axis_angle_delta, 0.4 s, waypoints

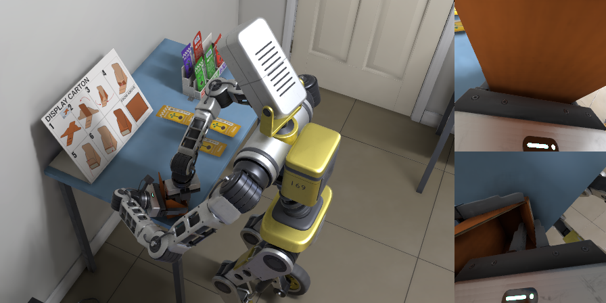R 320 98 784, 2 1 -100, -68 -73 -2, 18. L 333 98 796, -63 -68 -38, -73 69 0, 86. Base. Camera -318 1042 2363, 29 -59 -76, -88 -47 2

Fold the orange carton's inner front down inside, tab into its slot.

right position: -0.1 -0.1 -0.1; rotation: -0.57 0.82 0.00 1.0; gripper: 1.1
left position: 0.0 0.0 0.0; rotation: 0.89 0.27 -0.37 0.2; gripper: 8.2
base: -0.1 0.0 0.0
